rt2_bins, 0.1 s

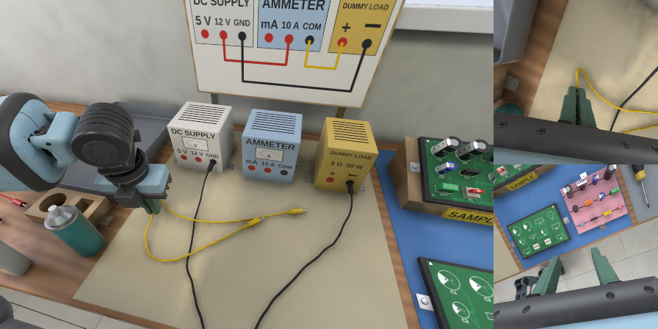R 303 -510 1065, 25 -4 -97, -15 -99 0, 49. L 441 282 833, 10 2 -99, 22 -98 0, 3. Base. Head 14 44. Camera 219 20 1232, 70 17 -69, 24 -97 0

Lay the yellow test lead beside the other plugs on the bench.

0 128 128 128 128 128 128 141 128 129 126 128 128 128 245 128 128 128 128 128
